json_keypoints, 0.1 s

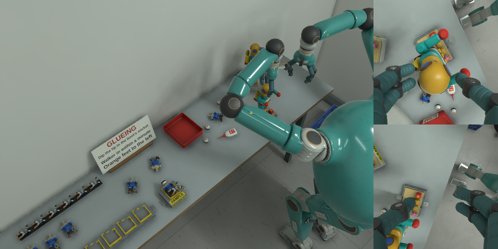R 397 -13 240, 0 -2 -100, -88 -47 1, 58, tips 0 -38 146, 12 37 146, -12 37 147. L 436 138 220, 0 0 -100, -90 44 0, 57, tips 0 37 145, 12 -37 146, -12 -37 146. Base. Camera -356 1027 1475, 52 -31 -80, -54 -84 -3
{"right": {"points": [396.8, -11.0, 359.9, 431.3, 5.3, 239.6, 362.4, -31.2, 240.2], "thumb": [0.0, -38.2, 145.7], "index": [11.5, 36.9, 146.4], "middle": [-11.5, 36.8, 146.6]}, "left": {"points": [435.5, 138.2, 339.7, 401.2, 154.6, 219.6, 470.2, 121.3, 219.8], "thumb": [0.0, 36.8, 145.1], "index": [11.5, -37.3, 146.3], "middle": [-11.5, -36.7, 146.0]}, "base": [0.0, 0.0, 0.000]}

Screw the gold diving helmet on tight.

{"right": {"points": [396.8, -11.0, 359.9, 431.4, 5.4, 239.6, 362.2, -31.3, 240.2], "index": [11.5, 36.5, 146.4], "middle": [-11.5, 36.5, 146.9]}, "left": {"points": [435.4, 138.2, 344.7, 401.6, 154.4, 224.5, 469.8, 121.5, 224.8], "thumb": [0.0, 36.5, 145.1], "index": [11.5, -36.5, 146.9], "middle": [-11.5, -36.3, 146.7]}, "base": [0.1, 0.1, 0.000]}
